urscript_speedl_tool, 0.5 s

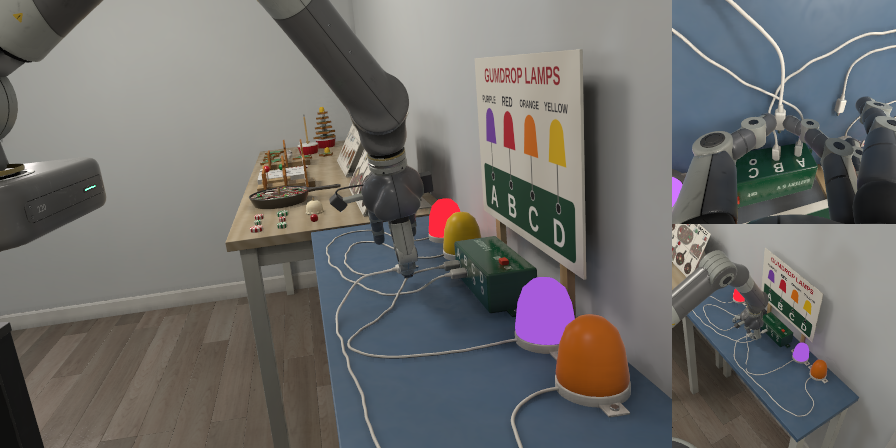R 77 330 961, 8 97 25, -6 -25 97, 7, tips 0 -22 175, 30 96 176, 0 8 177, -30 97 175. Camera 400, -3 25 97, 99 12 0

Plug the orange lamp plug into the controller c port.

speedl(in_tool([-0.122, -0.096, 0.027, -0.48, 0.00, -0.01]), a=5)
rq_move(255)
set_thumb([0.000, 0.000, 0.000])
set_index([0.000, 0.000, 0.000])
set_middle([0.000, 0.000, 0.000])
set_ring([0.000, -0.003, 0.001])
